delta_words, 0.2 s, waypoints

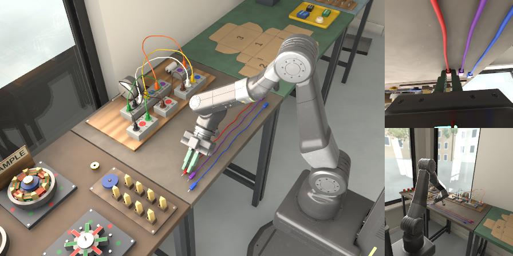R -46 1003 807, -42 71 -57, 80 0 -59, 11. Base. Camera 1839, -2 71 71, 100 3 0

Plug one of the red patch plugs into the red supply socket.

R left 4 up 20 away 5 tipaway 2 ccw 2 close 11 B500500500
